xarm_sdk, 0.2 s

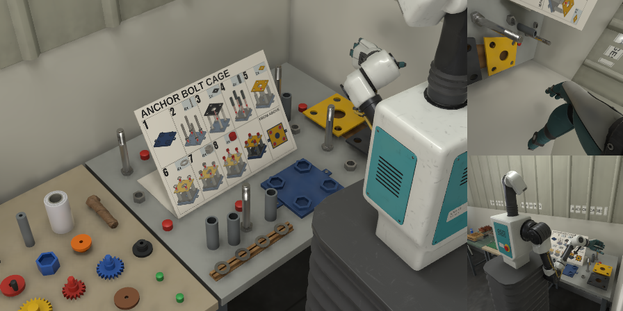R 495 -380 284, 23 -90 -36, 94 30 -16, 96, tips 15 -12 123, 21 106 124, 4 106 125, -13 107 122, -28 104 102. Base. Camera -537 709 1237, 64 -39 -66, -54 -84 -2
arm.set_servo_cartesian([494.6, -380.1, 283.7, -155.6, 66.6, 130.4])
arm.set_gripper_position(850)
arm.move_thumb(15.0, -12.1, 123.1)
arm.move_index(21.1, 105.7, 124.2)
arm.move_middle(4.0, 106.3, 125.3)
arm.move_ring(-12.5, 106.7, 121.6)
arm.move_little(-28.1, 104.4, 102.2)
base.move(0.0, 0.0, 0.0)

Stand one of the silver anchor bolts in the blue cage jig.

arm.set_servo_cartesian([507.6, -354.9, 261.8, -176.7, 48.8, 107.2])
arm.move_thumb(14.9, -12.0, 123.1)
